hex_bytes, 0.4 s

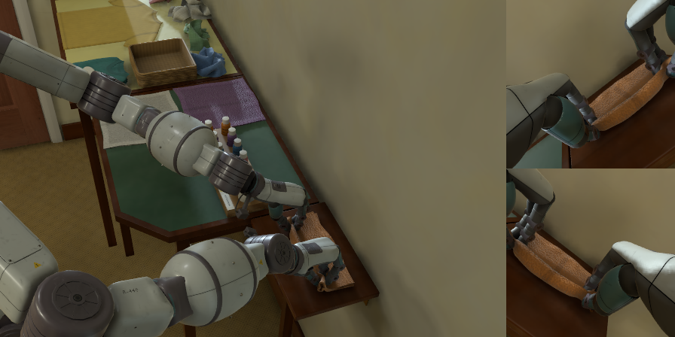R 199 1102 816, 23 97 8, 86 -24 45, 1, tips 21 43 154, 30 65 155, 6 64 154. L 140 1107 986, 22 97 7, -95 23 -19, 3, tips 22 -43 154, 29 -65 155, 6 -66 156. Base. Camera 1134, 2 68 73, 100 -3 0

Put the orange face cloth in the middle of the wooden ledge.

7FC7C67FC89F80C7FF96C7ED6538288089838177FF92F80C8048407F67698117FE8FD7EF9998268056838117FB694803800800800
